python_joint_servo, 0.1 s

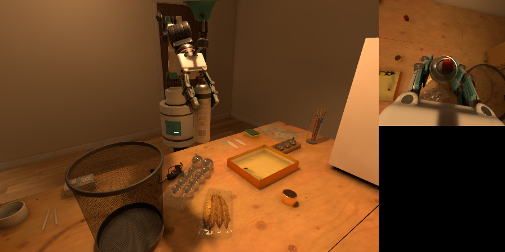R joints -22 38 101 15 51 158, 840 386 434, 51 42 -75, 64 -77 0, 52. Torso joints 143. Camera 1367 499 578, -89 -26 -38, -27 96 -3
arm.servo_j([-0.388, 0.659, 1.759, 0.258, 0.890, 2.750])
arm.gripper.move(0.052)
torso.move(0.143)

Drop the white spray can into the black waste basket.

arm.servo_j([-0.334, 0.667, 1.716, 0.244, 0.887, 2.771])
arm.gripper.move(0.042)
